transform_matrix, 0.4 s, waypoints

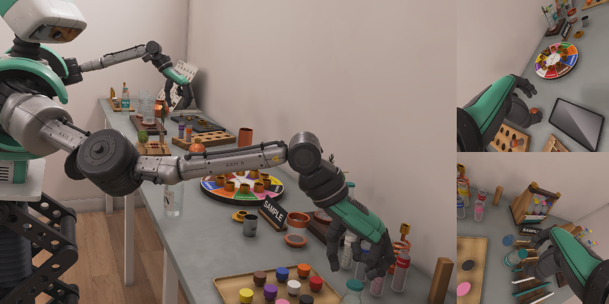R 581 -675 185, 1 0 -100, 87 -49 1, 41, tips 15 19 124, 24 75 125, 6 75 125, -10 40 66, -21 39 59. L 520 358 240, 0 -1 -100, -82 57 -1, 40, tips 15 -19 124, 24 -75 125, 6 -75 125, -10 -40 66, -21 -39 60. Base. Camera 147 -1183 568, 34 89 -30, 94 -34 7
right matrix: 0.489 0.872 0.009 0.581 0.872 -0.489 0.003 -0.675 0.007 0.007 -1.000 0.185; gripper: 0.041; thumb: 0.015 0.019 0.124; index: 0.024 0.075 0.125; middle: 0.006 0.075 0.125; ring: -0.010 0.040 0.066; little: -0.021 0.039 0.059
left matrix: -0.574 -0.819 -0.002 0.520 -0.819 0.574 -0.012 0.358 0.012 -0.005 -1.000 0.240; gripper: 0.040; thumb: 0.015 -0.019 0.124; index: 0.024 -0.075 0.125; middle: 0.006 -0.075 0.125; ring: -0.010 -0.040 0.066; little: -0.021 -0.039 0.060
base: 0.000 0.000 0.000

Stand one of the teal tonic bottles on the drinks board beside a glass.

right matrix: 0.496 0.868 0.008 0.593 0.868 -0.496 0.003 -0.672 0.007 0.005 -1.000 0.149; thumb: 0.015 0.018 0.124; index: 0.023 0.075 0.125; ring: -0.010 0.041 0.066
left matrix: -0.574 -0.819 -0.003 0.520 -0.819 0.574 -0.013 0.359 0.012 -0.005 -1.000 0.239; index: 0.024 -0.074 0.125; middle: 0.006 -0.074 0.125; little: -0.020 -0.039 0.059
